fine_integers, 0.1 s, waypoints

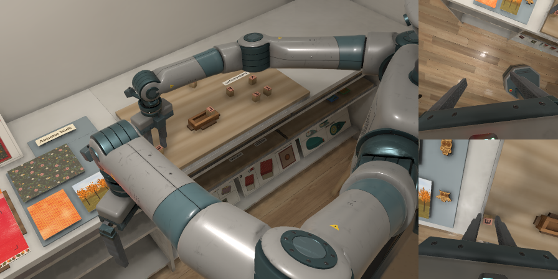R 715 91 49, 0 0 -100, -33 -94 0, 40. L 491 485 288, 0 0 -100, 0 -100 0, 128. Camera 182 791 996, 30 -62 -73, -90 -43 -1
71503,9140,4920,30956,-5242,-41,3985,49095,48506,28849,31404,11,-28,12800

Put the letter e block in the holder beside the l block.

71466,9181,4828,30995,-5026,46,1685,49042,48545,28851,31402,23,-26,12800
